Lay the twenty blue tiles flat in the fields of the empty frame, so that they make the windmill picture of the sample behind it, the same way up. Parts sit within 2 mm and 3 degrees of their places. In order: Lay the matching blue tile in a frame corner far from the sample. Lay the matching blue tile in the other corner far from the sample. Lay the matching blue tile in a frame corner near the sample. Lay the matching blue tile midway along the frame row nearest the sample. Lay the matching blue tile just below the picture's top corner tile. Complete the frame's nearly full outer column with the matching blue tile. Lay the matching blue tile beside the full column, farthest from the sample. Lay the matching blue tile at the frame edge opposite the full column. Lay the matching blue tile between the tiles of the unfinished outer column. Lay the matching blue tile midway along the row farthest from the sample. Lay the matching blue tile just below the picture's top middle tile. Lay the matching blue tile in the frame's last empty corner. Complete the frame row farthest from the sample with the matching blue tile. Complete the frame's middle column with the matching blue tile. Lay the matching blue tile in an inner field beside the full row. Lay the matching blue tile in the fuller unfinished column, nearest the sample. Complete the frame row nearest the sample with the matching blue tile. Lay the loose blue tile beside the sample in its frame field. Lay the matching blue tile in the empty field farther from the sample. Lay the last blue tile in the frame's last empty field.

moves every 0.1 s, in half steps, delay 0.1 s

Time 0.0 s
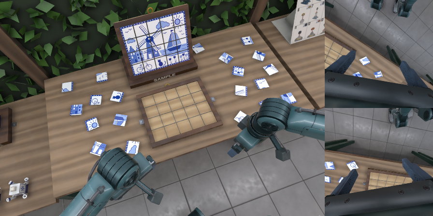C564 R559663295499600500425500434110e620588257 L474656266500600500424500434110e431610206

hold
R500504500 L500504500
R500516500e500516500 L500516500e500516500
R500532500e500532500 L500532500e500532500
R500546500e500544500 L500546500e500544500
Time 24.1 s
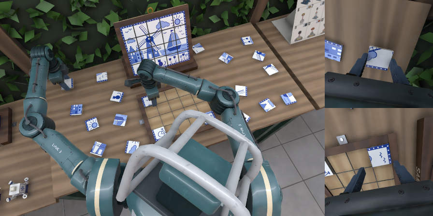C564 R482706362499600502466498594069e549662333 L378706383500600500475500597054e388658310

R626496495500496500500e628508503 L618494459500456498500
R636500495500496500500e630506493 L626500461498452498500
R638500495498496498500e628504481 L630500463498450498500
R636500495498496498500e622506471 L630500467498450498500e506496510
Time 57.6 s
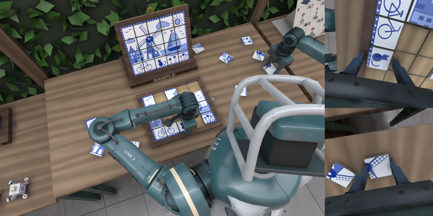C564 R628716404500600500541500409055e675661345 L517712329500600499469501595069e446659305

R498468500 L498480500
R490458496500496500500 L492472502
R476456490500492500500 L480470502
R446464479500482500500 L452476502
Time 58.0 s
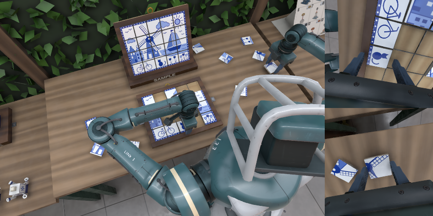C564 R628712404500600500541500409054e675661346 L516710329500600499469501595069e445657304

R414474467500470500500 L424484503500498500500
R388486457500462500500e467506552 L402492505500496500500
R376496451500456500500e455506562 L390498505
R367500449500454500500e441508573 L384500505500496500500
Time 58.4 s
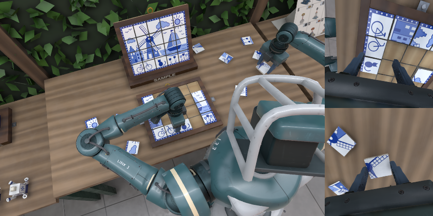C564 R611705397500600501558501419054e671662353 L502705330501600499468502595069e437656292

R367502449500454500500e425508579 L382502505
R367500449500454500500 L382500507
R367500447498454502500 L384498505500498502500
R365500447498454502500 L386498505500496502500
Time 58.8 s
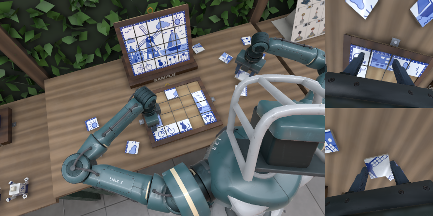C564 R584705386500600501582500443054e656663369 L477705331501600498466502594069e430658274

R367500447500456500500 L384500505
R367500449500456500500 L384500507502496500500e496496456
R367500449500454502500 L384500507
R365502447500454502500e358494523 L384500507500496502500
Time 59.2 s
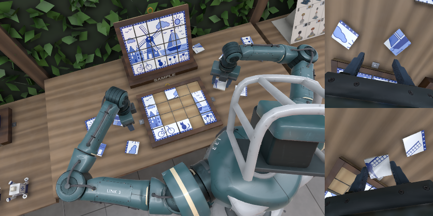C564 R556705375501600500596500472054e629665382 L453705332501600499464502593069e428659262

R365502445500454502500e362472511 L384504505
R367506447500454502500e364470497 L386510505500496502500
R373510449500456502500e370486485 L390514505
R388514455500462502500 L402516507502498500500
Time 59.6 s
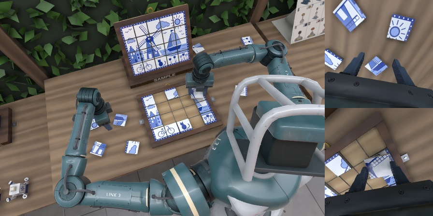C564 R529706364500600501600500506054e600662385 L429706333501600498461502592069e428659260

R408516463500468502500 L422520505
R440512477498480502500 L450516504500498502500
R468508488498488502500 L474510504
R488504498 L490504502
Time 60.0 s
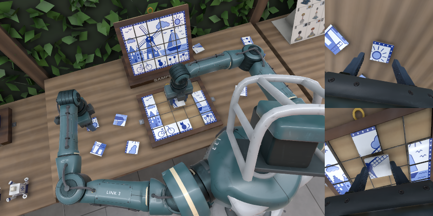C564 R510708357500600501596500527054e580662380 L413709334502600499460502592069e428660262

hold
R500500500
hold
hold
hold
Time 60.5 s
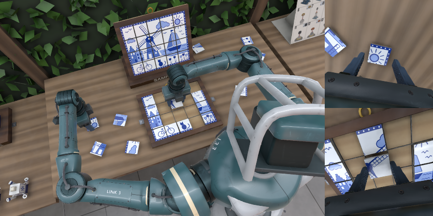C564 R507709356499600500595501530054e579662380 L410710334501600499460501592069e428661262

R502500500
hold
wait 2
R500506500502498500500 L500508500
R500512502 L500516500502500500500
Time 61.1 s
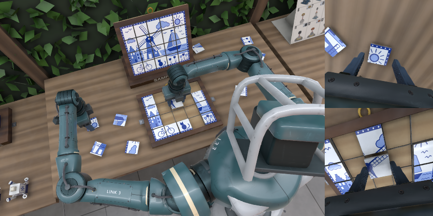C564 R508709356499600500595501530054e579663380 L410710334501600499460501592069e428661262

R498516502500498500500 L500522500
R500516500 L500522502
R500512500 L500518502
R500508500 L500514500
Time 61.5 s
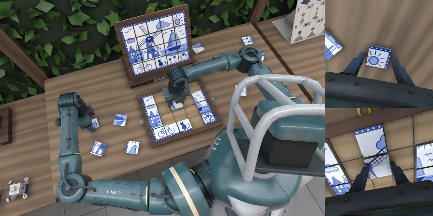C564 R508713356499600501595500532054e579664380 L411715334501600500460500592069e428662262

hold
R500504500500500500515 L500504500500500500479
hold
hold
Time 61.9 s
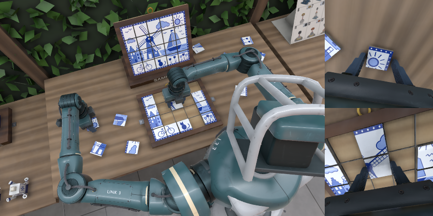C564 R508713356499600501595500532060e579665380 L410716334501600500460500592060e428663262

hold
R500498500 L500496500
R500488500 L500484500500500500492
R502476502 L502470500
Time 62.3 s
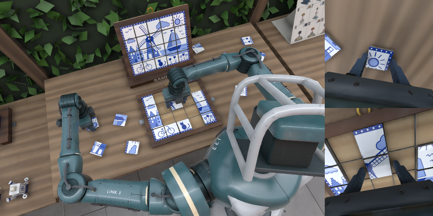C564 R508713356499600501595501532069e579665380 L410716334501600500460501592054e428663262

R508468506500506500500 L508458502500504500500
R518468516500516500500 L522456508500508500500
R540474540500538500500 L548464520500520500500
R565482563500560500500e572488523 L576476529500530500500e502488522
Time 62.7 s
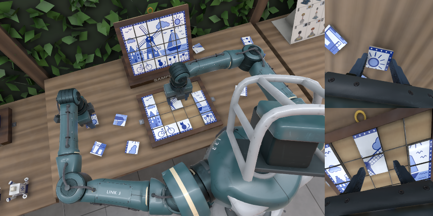C564 R510707358499600501597501524069e581662380 L414707336501600500464500593054e428661262

R585490581500578498500e594490525 L600488537500540500500e504488530
R595496591500588498500 L612494543500544500500
R599502595500592498500 L618500545500548500500
R599502595500594498500 L618500545500548500500
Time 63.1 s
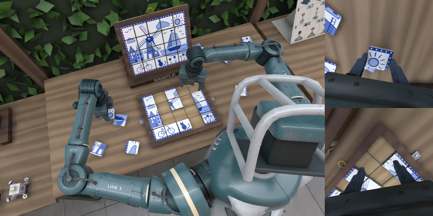C564 R528705376500600501594501467069e599661385 L435705344500600500492500600054e429659268

R599500595500594498500 L618502543500546498500
R599500595500594498500 L618500543500546498500e521498568
R599500595500592500500 L616500545500546500500e527490572
R597500595500592500500e572496485 L616498545500546500500
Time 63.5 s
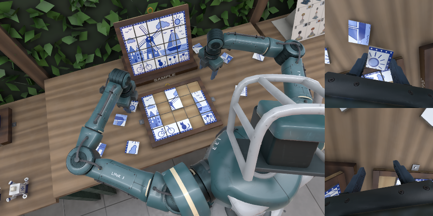C564 R546705393500600500559500419069e620662384 L457705352500600500522500597054e432659281

R597500593500592498500e562496483 L616500545500548500500
R597500593500592498500e554496483 L616498545502548498500
R597502593500592500500e542500488 L616502543500546498500
R597500593500592500500e532498490 L618500545500546498500
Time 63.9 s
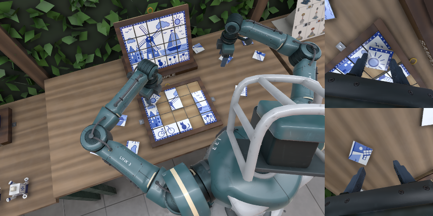C564 R569705416500600499487499401069e633661381 L484705362500600500558500582054e441657298

R597500593500592500500e520498494 L618500545500546500500
R597504593500592500500e508498498 L616502545502546500500
R595512593500590500500e496500504 L614506543502546500500
R591518589500588500500e484498508 L612510541502544498500
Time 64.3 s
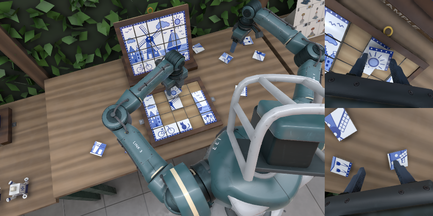C564 R590706436499600499427498431069e638661379 L509706372500600499582500558054e456656315

R579520579500578498500 L598514537500540498500
R565520563500564498500 L580514531500532500500
R540518542502540500500 L552512519500520500500
R520514524502522500500 L528508510502512500500
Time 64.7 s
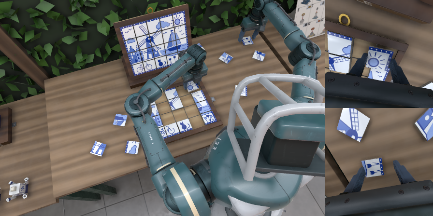C564 R606709452498600499403498478069e633661381 L529708379500600499594500534054e473657326

R506506510 L510502504
hold
hold
hold
R502506504502498498500 L498506498
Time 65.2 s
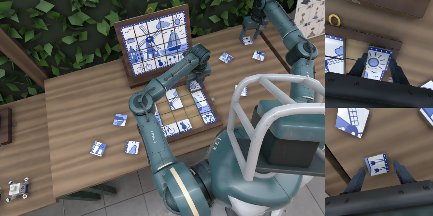C564 R608711454498600500401498483069e631661382 L531709380500600500595500531054e477658327

R504514506502496496500 L498512498
R504518506 L498514498
R502518504 L498514500498498502500
R502514502 L500512500
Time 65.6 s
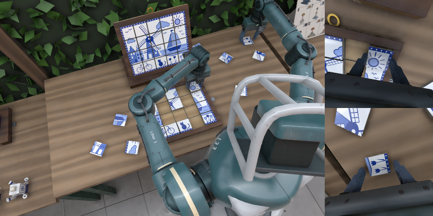C564 R608713454500600501402500481069e630662382 L530711379500600500595500531054e476659327

R500512500 L502508502500500500500
L502504502
R500504500500498500479 L500502502500500500515
hold
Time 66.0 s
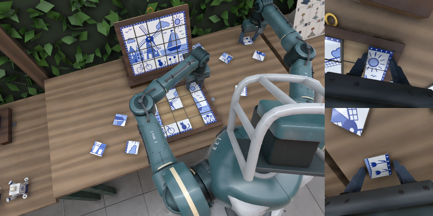C564 R609715455500600501402500481069e630663382 L531713380500600499595500531054e477660328

R500500500500500500500
hold
hold
hold
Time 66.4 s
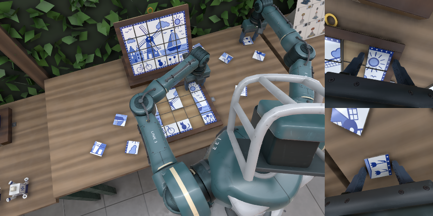C564 R609716455500600501402500481060e630663382 L530713380500600499595501531069e477660328

hold
hold
R500498500500500500492 L500498500
R500486500 L500490500
R498472498 L500480498
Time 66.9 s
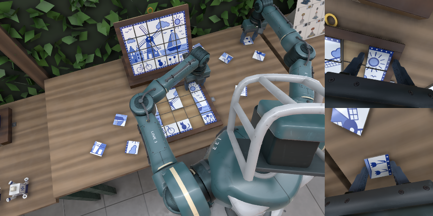C564 R609715455500600501402500481055e630663382 L531712380500600499595501531069e477660328

R494460490500496500500 L492472494500498500500
R486456478500490500500 L480468486500496500500
R470462452500480500500 L456474470500490500500
R451474426500470500500e560496477 L432484453500482500500
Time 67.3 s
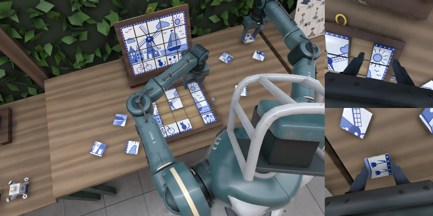C564 R606707451500600501403500476054e632661381 L528707378500600499594500533069e475658327

R437486403500460500500e560502473 L409492439500476500500
R429494389500456500500e550504478 L399498431500474500500
R425500381500452498500e536504482 L393500427500474500500
R423500381498452500500e520500490 L393500425498474500500
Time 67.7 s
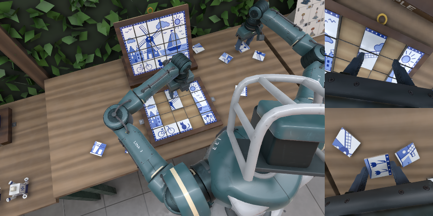C564 R593705430500600502414501449054e644661376 L509705365500600500587500549069e457658316

R421500383498452500500 L393500425498474500500
R421502383498452500500 L391502427498474500500e427500397
R421500381498452500500 L391500427500474500500
R421500379498452500500 L393500427500472500500
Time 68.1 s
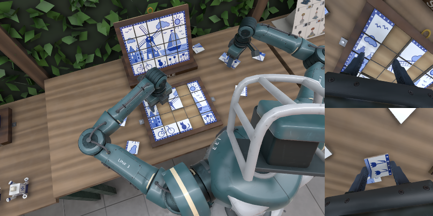C564 R579705409500600502433501426054e646661375 L489705351500600500578500563069e439659296

R419500381500450500500 L393500425498472500500
R419502383500450500500e442496529 L393500427498474500500
R419500381498452500500 L393500427498474500500
R419500381498452500500 L393500427500474502500
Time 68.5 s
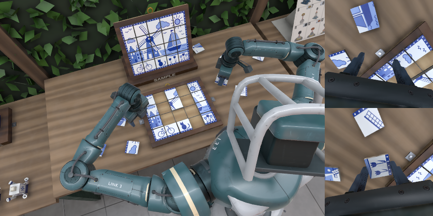C564 R561705380500600502467502406054e637661379 L464705334501600500562500578069e430660271

R421502381500452500500 L395502427500474502500
R421504381500452502500 L395504427500474500500
R421506383500454502500 L395510429498474500500
R423510385498454500500e370498499 L397514431498474500500
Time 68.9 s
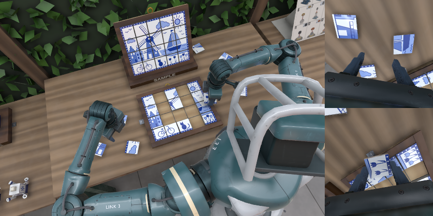C564 R544706355499600502501502400054e616661385 L441706318501600500546500589069e428661248

R435514401498460500500e384498491 L409518439500478502500
R447514419500468500500 L426518451500482502500
R465512446500480502500 L454514468500488500500
R480508472498488502500 L476510484500494500500
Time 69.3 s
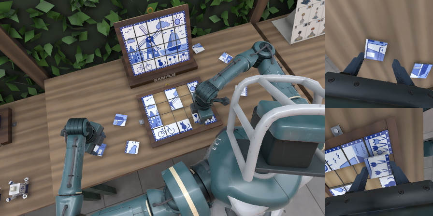C564 R532708335499600502528502404054e591661383 L424709306501600500532500595069e431661233

R492504490 L490506494
hold
hold
hold
R502506500500498498500
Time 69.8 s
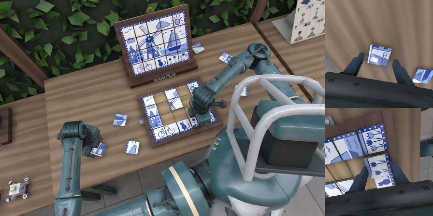C564 R530709333498600501531501405054e587662382 L422710305500600500531500595069e432661231

R502512500
R502514500500498498500
R502514500
R500512498
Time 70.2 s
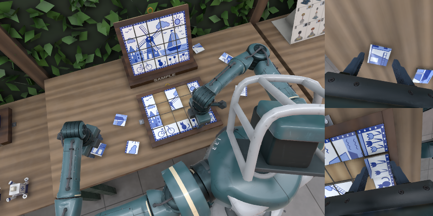C564 R530711333499600501532501405054e587663382 L422710305500600500531500595069e432661231

R500508498
R500504498
R500502500500500500515
hold
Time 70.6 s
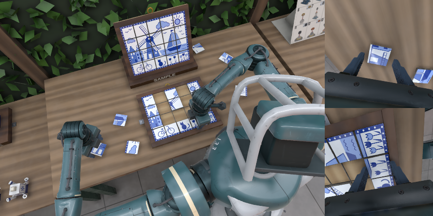C564 R530713333500600500532501405054e587664382 L422710305500600500531500595069e432661231

hold
hold
R500500498
R500490498
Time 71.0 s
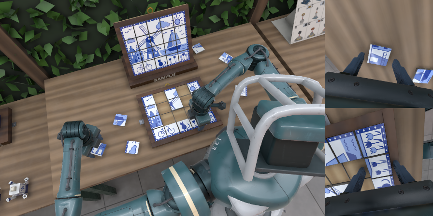C564 R530713333500600500532500405069e587664382 L422710305500600500531500595069e432661231

R502480500
R506470510500498500500
R512468524500496500500
R527474556500492500500
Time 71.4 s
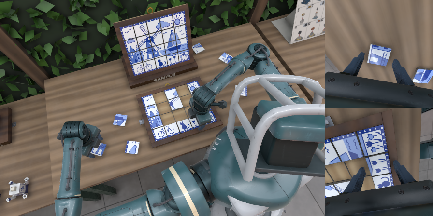C564 R531709333500600500533500406069e587662382 L422710305500600500531500595069e432661231

R543482586500486500500
R555492611500482500500
R563498623500480500500
R565500629500480500500
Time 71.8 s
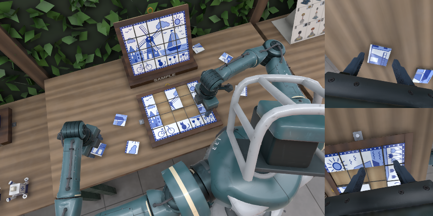C564 R539705350499600500541501409069e604661385 L422710305500600500531500595069e432661231

R565500631500478500500e602500487
R565500631500478500500e588496483
R565500629500478500500
R565502629502480500500
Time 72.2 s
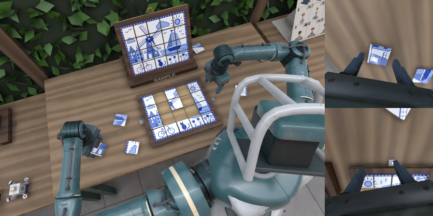C564 R552705377499600500554501416069e627662383 L422710305500600500531500595069e432661231

R563504629502480500500
R563510629500478500500
R561514625500478500500
R553518609502482500500
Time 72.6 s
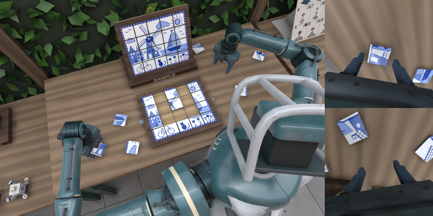C564 R566706405499600500566501425069e636663380 L422710305500600500531500595069e432661231

R541518590502486500500e496496502
R525516558502490500500
R512510532502494500500
R502506512
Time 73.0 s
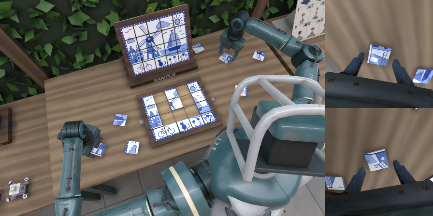C564 R575709423499600500573501432069e636663380 L422710305500600500531500595069e432662231

R500502504
hold
hold
hold
R496508498500498500500
